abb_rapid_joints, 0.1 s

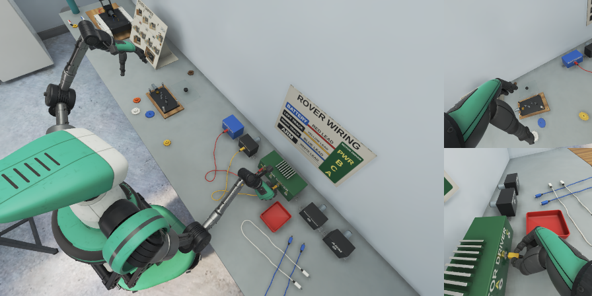R joints 31 13 -3 87 -24 -88 128, 610 -396 848, 70 -8 -71, -36 -90 -26, 1, tips 14 35 124, 16 58 126, 7 45 63, -10 43 56, -22 42 51. L joints 95 67 -41 100 78 -105 25, 476 359 1234, 0 0 -100, -100 0 0, 96, tips 15 12 123, 21 -106 124, 4 -106 125, -13 -107 122, -28 -104 102. Torso joints 248. Base. Camera 116 -448 1911, 40 32 -86, 66 -75 3
T_ROB_R: MoveAbsJ [30.6,12.9,-2.6,87.1,-24.1,-87.5,127.6], vmax, fine, tool0;
T_ROB_R: g_MoveTo 1.1;
T_ROB_R: Set_thumb [14.0,35.3,124.1];
T_ROB_R: Set_index [15.9,58.0,125.6];
T_ROB_R: Set_middle [6.7,44.7,62.6];
T_ROB_R: Set_ring [-9.7,42.8,55.8];
T_ROB_R: Set_little [-22.1,41.9,50.8];
T_ROB_L: MoveAbsJ [95.4,66.8,-40.8,99.5,77.8,-104.8,25.0], vmax, fine, tool0;
T_ROB_L: g_MoveTo 96.0;
T_ROB_L: Set_thumb [15.1,12.0,123.1];
T_ROB_L: Set_index [21.1,-105.7,124.2];
T_ROB_L: Set_middle [4.0,-106.2,125.3];
T_ROB_L: Set_ring [-12.5,-106.9,121.5];
T_ROB_L: Set_little [-28.1,-104.4,102.2];
Set_torso [248.0];
Set_base [0.0,0.0,0.0];

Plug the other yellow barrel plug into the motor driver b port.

T_ROB_R: MoveAbsJ [30.9,12.8,-2.7,86.6,-24.1,-87.2,127.6], vmax, fine, tool0;
T_ROB_R: g_MoveTo 0.0;
T_ROB_R: Set_thumb [18.0,56.3,116.1];
T_ROB_R: Set_index [19.9,37.1,116.6];
T_ROB_R: Set_middle [6.7,44.7,63.6];
T_ROB_R: Set_ring [-10.7,42.8,56.8];
T_ROB_R: Set_little [-21.4,41.1,51.3];
T_ROB_L: MoveAbsJ [95.4,66.6,-40.8,99.4,77.7,-104.8,24.9], vmax, fine, tool0;
Set_base [0.1,0.0,0.0];
